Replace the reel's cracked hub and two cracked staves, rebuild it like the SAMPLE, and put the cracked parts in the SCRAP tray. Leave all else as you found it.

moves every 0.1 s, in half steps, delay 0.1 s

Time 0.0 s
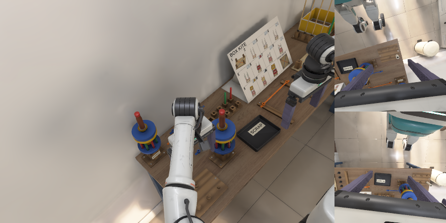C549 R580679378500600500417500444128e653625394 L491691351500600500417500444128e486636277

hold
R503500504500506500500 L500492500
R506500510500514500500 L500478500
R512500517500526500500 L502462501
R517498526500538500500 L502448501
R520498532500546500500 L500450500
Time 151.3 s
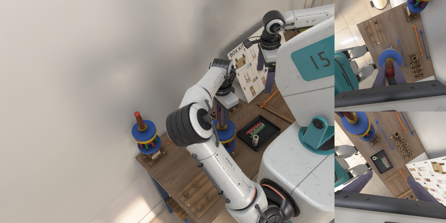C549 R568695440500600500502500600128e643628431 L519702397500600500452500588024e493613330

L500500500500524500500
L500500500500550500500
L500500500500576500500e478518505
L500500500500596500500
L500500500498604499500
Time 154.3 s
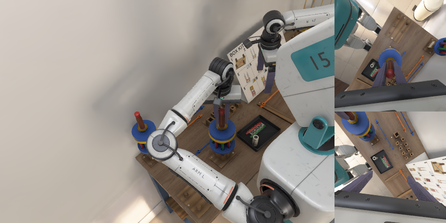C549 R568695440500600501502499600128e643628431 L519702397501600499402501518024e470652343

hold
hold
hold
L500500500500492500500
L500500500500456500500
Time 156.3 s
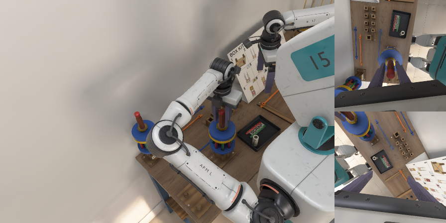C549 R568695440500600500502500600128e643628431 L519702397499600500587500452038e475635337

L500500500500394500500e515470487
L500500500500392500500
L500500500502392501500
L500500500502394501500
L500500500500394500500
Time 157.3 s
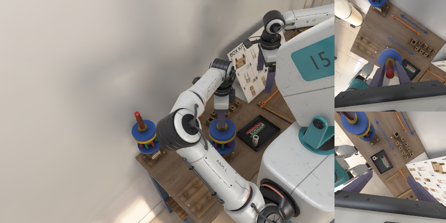C549 R568695440500600500502500600128e643628431 L519702397500600500495500600038e488617331

L500500500500418500500
L500500500500444500500
L500500500500472500500
hold
hold
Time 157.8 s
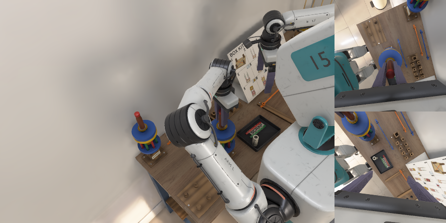C549 R568695440500600500502500600128e643628431 L519702397500600500452500588024e492614330

hold
hold
L500500500500524500500
L500500500500550500500
L500500500500578500500
L500500500500598500500e471524506
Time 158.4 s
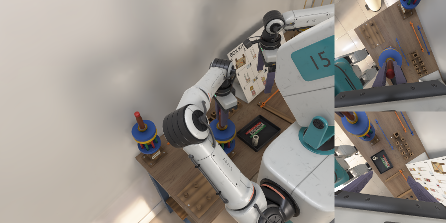C549 R568695440500600500502500600128e643628431 L519702397500600500476500597024e489617331

L500500500500608500500
L500500500500610500500
L498500499498610499500
L498500499498610499500
L500500500498610499500e480528510
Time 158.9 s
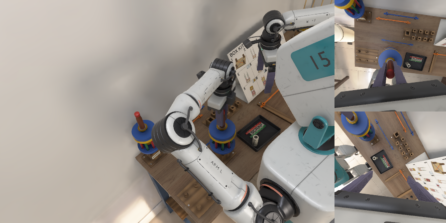C549 R568695440500600501502499600128e643628431 L519702397500600500562500578024e482624333

L500500500499610502500
L500500500499612502500
L498500499497612501500
L498500499497610501500
L498500499499610502500e491522509
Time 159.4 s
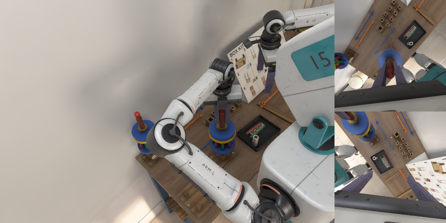C549 R568695440500600500502500600128e643628431 L520702397500600500599500485024e476632336

L498500499499610502500
L498500499499610502500
L498500499499610502500
L498500499499612502500e495520511
L498500499499612502500
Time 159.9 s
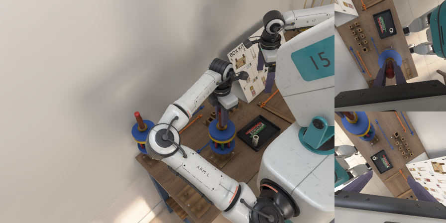C549 R568695440500600500502500600128e643628431 L519702397501600500528500404024e472641338

L500500500501610503500
L500500500501610503500
L499500502499610502500
L499500502499600502500e500514509
L500500500501588503500
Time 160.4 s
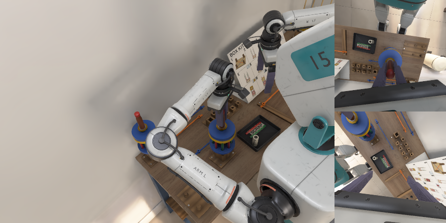C549 R568695440500600501502499600128e643628431 L519702397501600500439500421024e471647341

L498500499501582503500
L498500499500578500500
L500500500499572502500
L500500500499566502500
L500500500497548501500
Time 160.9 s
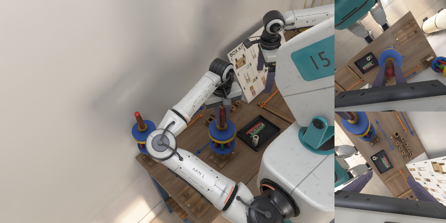C549 R568695440500600500502500600128e643628431 L519702397500600501401500483024e470651342

L498500499497530501500
L498500499499522502500
L498500499499520502500
L498500499499520502500
L498500499499520502500e501494498
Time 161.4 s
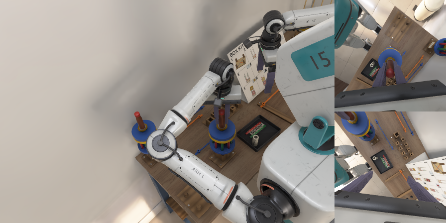C549 R568695440500600501502500600128e643628431 L519702397500600500401500513024e470653343

hold
hold
hold
L500500500500502500537
hold
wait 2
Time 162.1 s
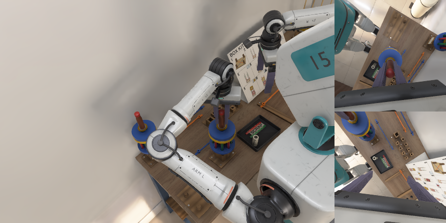C549 R568695440500600500502500600128e643628431 L519702397500600500402500521024e470652343

hold
hold
hold
hold
L500490500
L500474500
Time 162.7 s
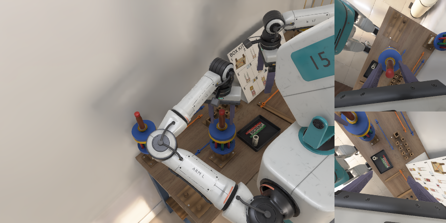C549 R568695440500600500502500600128e643628431 L519702397500600500402500521061e470652343

L500450500e513454491
L500426500e519440489
L499408497e525434485
L496404494e527434482
L481420475499500502540e510452469
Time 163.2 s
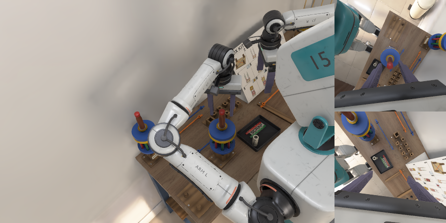C549 R568695440500600501502499600128e643628431 L519687397500600500402500521061e474641341

L456452448499500502540e479472441
L439480429500500500540e458486416
L434496420500500500540e451504412
L434504420500500500536e452520415
L434506420e458526417
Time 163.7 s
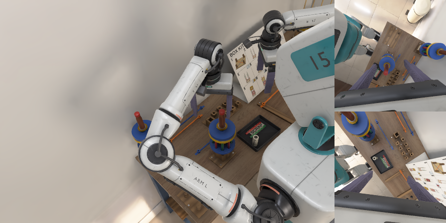C549 R568695440500600500502500600128e643628431 L507675382500600500402500522101e469634324

L435506422e465528421
L442506428e472528424
L453506440
L467502458
L480500477
